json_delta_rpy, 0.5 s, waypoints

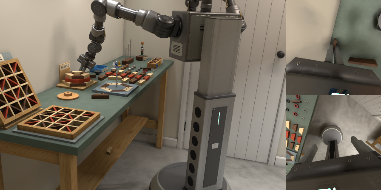R 367 -120 304, 0 0 -100, 0 -100 0, 110. L 528 614 23, 32 38 -87, -56 -66 -50, 6. Base. Camera -1379 1088 505, 85 -42 -30, -43 -90 5

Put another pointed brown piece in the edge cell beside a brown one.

{"right": {"position": {"x": -0.1, "y": 0.1, "z": 0.1}}, "left": {"position": {"x": -15.3, "y": 4.5, "z": 133.2}, "rotation": {"roll": -0.8, "pitch": 0.0, "yaw": 4.4}, "grip": 0.00}, "base": {"forward": -0.1, "left": 0.0, "turn_left": 0.0}}
